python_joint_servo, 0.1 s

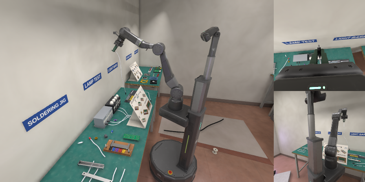R joints -25 34 26 3 82 -4, 697 232 1451, 54 30 -79, 49 -87 1, 11. Torso joints 528. Base. Camera -454 1100 1666, 62 -65 -43, -73 -69 -1
arm.servo_j([-0.430, 0.592, 0.451, 0.047, 1.435, -0.075])
arm.gripper.move(0.011)
torso.move(0.528)
base.move(0.000, 0.000, 0.000)

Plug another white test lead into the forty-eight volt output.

arm.servo_j([-0.440, 0.592, 0.456, 0.042, 1.430, -0.065])
arm.gripper.move(0.000)
